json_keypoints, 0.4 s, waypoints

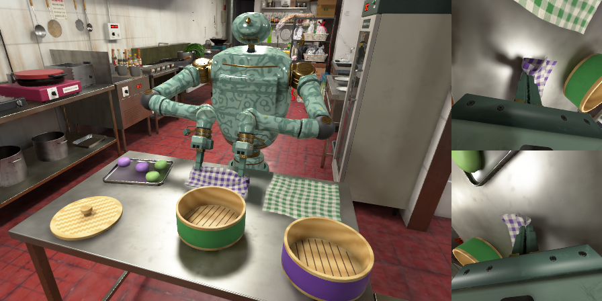R 495 -119 42, 41 -2 -91, -91 5 -41, 2. L 500 57 42, 41 -1 -91, 91 -4 41, 2. Base. Camera 1389 233 554, -88 -24 -42, -26 96 1
{"right": {"points": [445.2, -116.3, 151.2, 505.0, -119.2, 46.7, 484.8, -118.2, 37.4]}, "left": {"points": [451.0, 59.1, 151.9, 510.0, 57.0, 46.9, 490.0, 57.9, 37.9]}, "base": [0.0, 0.0, 0.000]}

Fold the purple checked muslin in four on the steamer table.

{"right": {"points": [418.2, -114.4, 133.3, 491.3, -118.4, 36.2, 456.4, -116.7, 17.8]}, "left": {"points": [423.6, 60.8, 134.2, 496.8, 57.7, 37.0, 460.7, 59.3, 18.3]}, "base": [-0.1, 0.0, 0.000]}
